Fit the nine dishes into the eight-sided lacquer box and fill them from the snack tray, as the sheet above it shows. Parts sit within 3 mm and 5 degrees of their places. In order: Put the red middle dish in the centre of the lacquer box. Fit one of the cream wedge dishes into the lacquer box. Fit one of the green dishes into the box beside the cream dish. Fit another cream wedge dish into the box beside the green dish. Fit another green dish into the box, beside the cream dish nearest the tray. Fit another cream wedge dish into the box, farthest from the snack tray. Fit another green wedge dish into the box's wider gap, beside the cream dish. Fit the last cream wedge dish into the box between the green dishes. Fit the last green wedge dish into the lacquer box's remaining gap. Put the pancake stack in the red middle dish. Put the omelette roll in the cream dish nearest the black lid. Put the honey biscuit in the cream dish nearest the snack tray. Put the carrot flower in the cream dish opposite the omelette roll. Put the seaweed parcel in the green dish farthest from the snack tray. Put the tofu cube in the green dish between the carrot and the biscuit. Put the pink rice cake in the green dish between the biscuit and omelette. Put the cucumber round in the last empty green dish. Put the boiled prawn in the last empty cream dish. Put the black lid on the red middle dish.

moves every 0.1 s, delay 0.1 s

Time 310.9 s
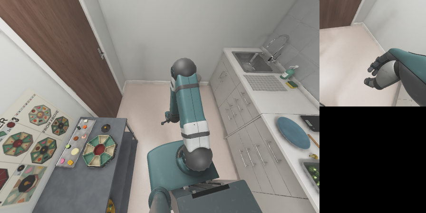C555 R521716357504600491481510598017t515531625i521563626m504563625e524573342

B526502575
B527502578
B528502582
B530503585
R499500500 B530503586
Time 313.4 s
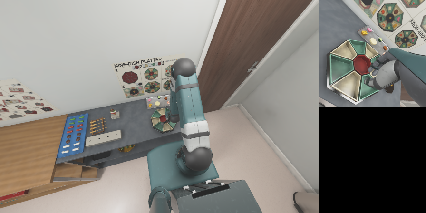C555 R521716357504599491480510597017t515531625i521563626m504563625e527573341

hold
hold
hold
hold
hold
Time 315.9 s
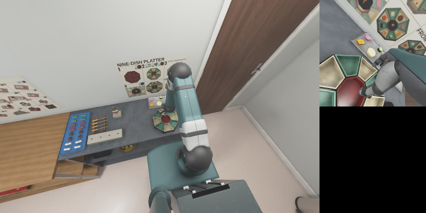C555 R513722385504600494477506597045t515507625i515590626m506544575e525580344

R481512562503498500500t500509500i500490500m500500498
R481512563504498500500t500497500i499500500m500500501
R482514560504498500500i500501500m500500501
R485519553
R489524539503499500500
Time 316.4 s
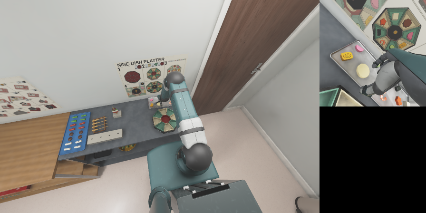C555 R503730419504600499473502596043t515507625i515587626m506544574e521600351

R494527521
R498523507
R500513500
hold
hold
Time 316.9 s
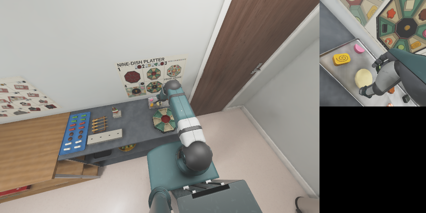C555 R501739425504600501473500596044t515507625i515587625m506544574e521611352

hold
hold
R500506500
R500512500
R500515500
R500511501500500500500
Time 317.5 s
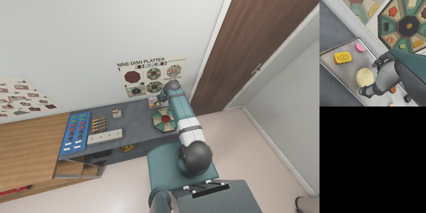C555 R501742425504600501473500596044t515507625i515587625m506544574e521615352

R501507500
R500502500
hold
hold
R500500500501496497500
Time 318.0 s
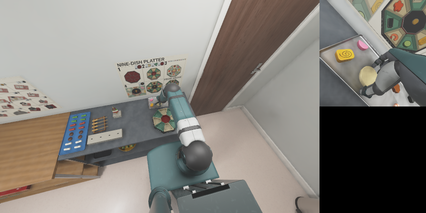C555 R501745425504600501473500596044t515507625i515587625m506544574e521617352

R500500499502493495500
R500500499501494496500
hold
hold
hold
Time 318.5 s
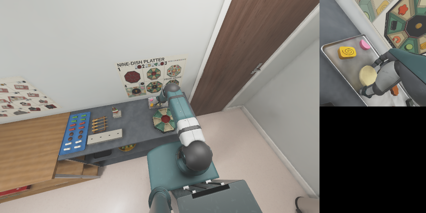C555 R501745425509600503466500594044t515507625i515587625m506544574e520617352

Rt500503500i500495500
hold
Ri500495500
Rt500503500i500495500
Ri500495500
Rt500503500i500495500
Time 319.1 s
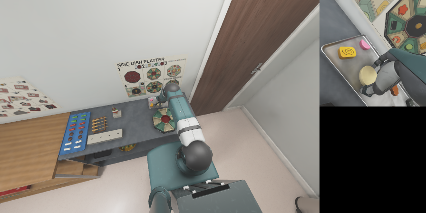C555 R501745425509600503466500594037t515510625i515581625m506544574e520617352

Rt500503500i500495500
Rt500500499i500499500
Rt500503500i500496500m500500498
Rm500500497
R500497500t500505500i500494500m500500497
R500490500m500500497
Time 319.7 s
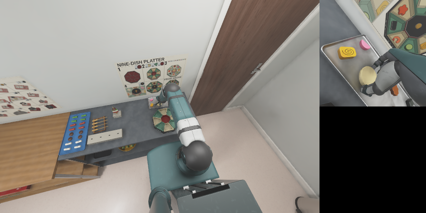C555 R501745425509600503466500594035t515511625i515578626m506544573e520617352

R500480500t501506499m500500497
R500473499i501495499m500500497
R503472489t500505500
R509476471500502501500
R515484455499503502500
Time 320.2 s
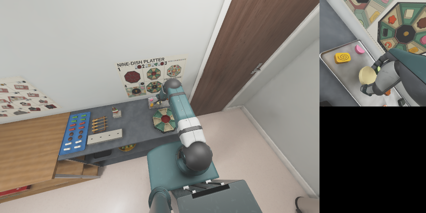C556 R502733421509600503466500594033t515512624i515577625m506544568e521602351

R519493444499504502500
R520499439499504502500
R521501438499504501500
R520501440499504501500
R519501442499504501500
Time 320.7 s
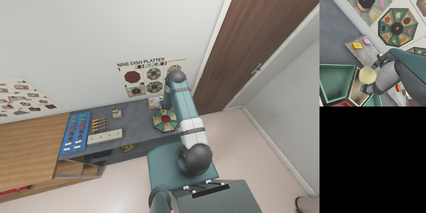C555 R510730395506600503472499596032t515513625i515576625m506544568e523592349

R516504450499503501500
R512508464499502500500
R507509479499501500500t500505500i500495500m500500499
R503506491499501500500
hold
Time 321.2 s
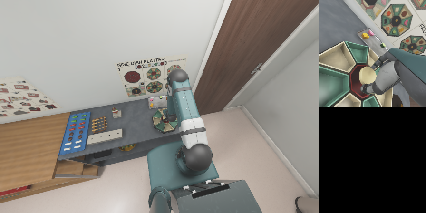C555 R518733372504600501477500597031t515513625i515576625m506544567e525593349

hold
hold
R501502502
R501504503
hold
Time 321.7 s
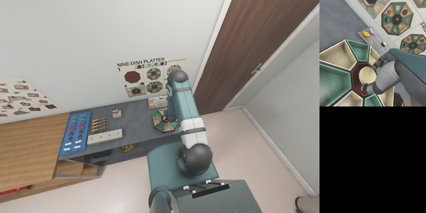C555 R518734373504600501477500597031t515514625i515575626m506544567e525593350

hold
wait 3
R499501499
hold
hold
hold
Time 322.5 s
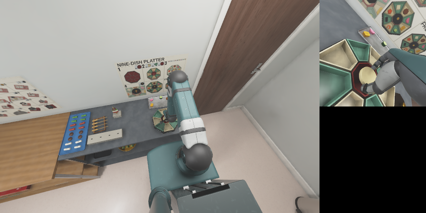C555 R518735373504600501477500597030t515514625i515575626m506544567e525594350

Rt500502500i500498500
Rt500499500i500501500
Rt500498500i500502500
Rt500496500i500504500
Rt500492500i500510500m500500502
Rt500494500i500508500m500500504
Rt500498500m500500505
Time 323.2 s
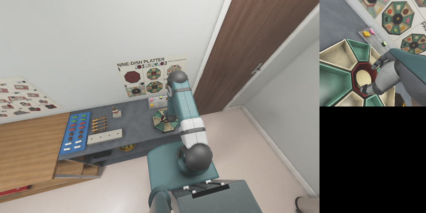C555 R518735373504600501477500597037t515510625i515581626m506544567e525594350

Ri500503500m500500504
R500497500m500500503
R500491500m500500502
R500490500
R500494500
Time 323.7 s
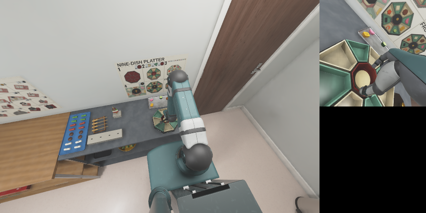C555 R518732373504600501477500597042t515508625i515586626m506544574e525591349

hold
hold
R493500511501503504500t500502500i500497500
R484499523501507508500
R475499535501511512500i500497500
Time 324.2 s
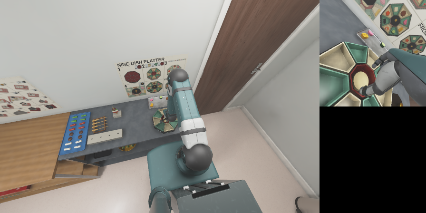C555 R516732374502600502479499598042t515508625i515585626m506544574e525591349

R468499542501513515500t500502500i500496500
R464499547501515517500
R463498549501516518500t500502500i500497500
R462498550501516519500t500503500
R463499550501515519500
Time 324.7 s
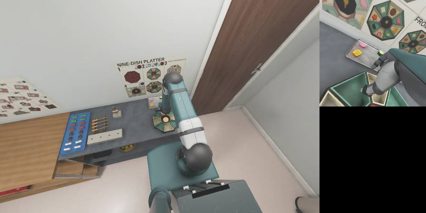C555 R499731396477597505503496600036t515511625i515580626m506544574e518596349

R465504547501514517500t500503500
R470509541500512516500t500503499i500495499
R481517525500508510500t500502500i500499500
R493521511501503505500i500501500
R499515503
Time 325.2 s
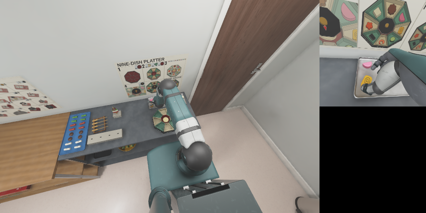C555 R482736418452587513527501596031t515515624i515577626m506544574e513612350

hold
hold
R501500499500500500500
hold
R501500500
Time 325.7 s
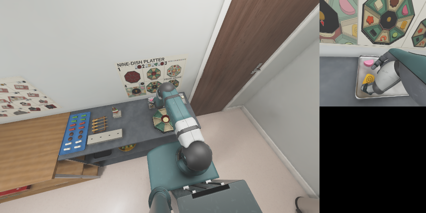C555 R482738419452586514527500596031t515515625i515579626m506544574e513614350

hold
R501500500
R501500500
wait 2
R500504500
R500509500
R501512500
R501511500
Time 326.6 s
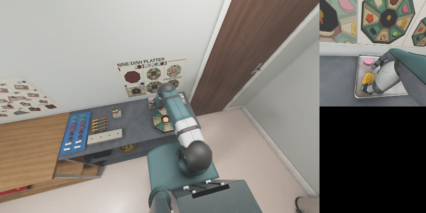C555 R482740419452586514527500596031t515515625i515579626m506544574e513615350

R500509500
R500508499
hold
hold
R501500500
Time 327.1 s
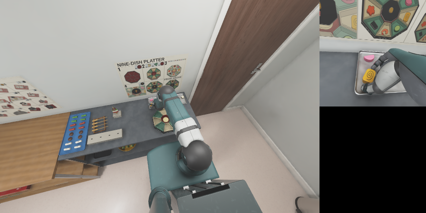C555 R482744419452586514527500596031t515515625i515579626m506544574e513620350

hold
Rt500505500i500495500
hold
R500500500t500505500i500494500
Rt500505500i500494500
Rt500505500i500494500
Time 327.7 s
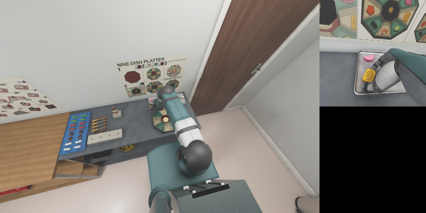C555 R482744419452586514527500596023t515520625i515573626m506544574e513620350

Rt500502499i500498499
Rt501505499i501494499m500500499
Rt501509498i501490498m500500497
R500500500499499499500t501511498i501489498
R500500501499496496500t501512498m500500497
R499499501498492492500i501490498m500500497
R498498502497487487500t500511498m500500497
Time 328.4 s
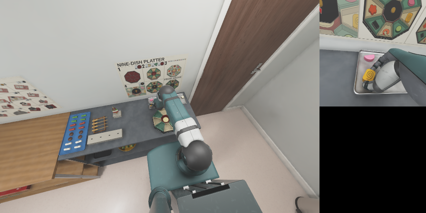C555 R482745419455588511524500597019t516523624i515570625m506544570e513619350

R497498502497482483500i501490498m500500497
R496499502499479481500
R496499501500477481500m500500497
R496499500501477482500
R496500500502477483500t500508498m500500497
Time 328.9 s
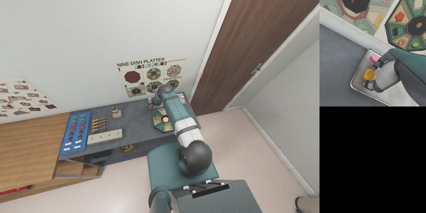C555 R481744419486599498485500599016t515525624i515569625m506544565e511617350

R497501499504477484500
R497500499505477484500
R497500498506477485500m500501499
R497500498507479486500
R498501498507483489500t500509498i501490498
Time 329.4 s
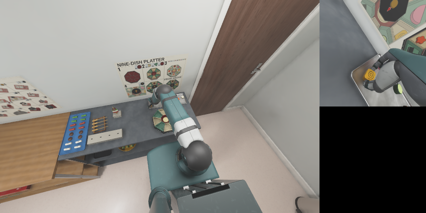C555 R481744419511599506450500586016t515525624i515568625m506544563e510617349

R499501499505488492500
R500501499503494496500
hold
R500501500500500500500
hold
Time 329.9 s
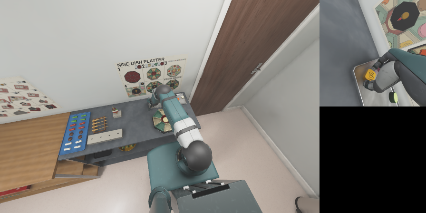C555 R481744419519597515437500578016t515525624i515568625m506545563e508616349

hold
Rt501507499i501493499
Rt500502500i500498500
Rt500499500i500501500
Rt500497500i500503500
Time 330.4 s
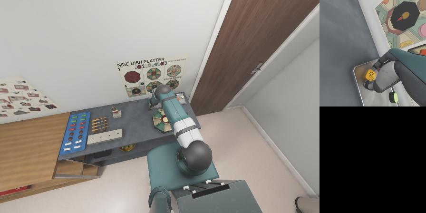C555 R481744419519597515437501578018t514524624i515568625m506545563e508617349

Rt500495500i500505500
Rt501492500i501509500m500499505
Rt501494500m500498507
Ri500504500m500498507
Rt500499500m500500506
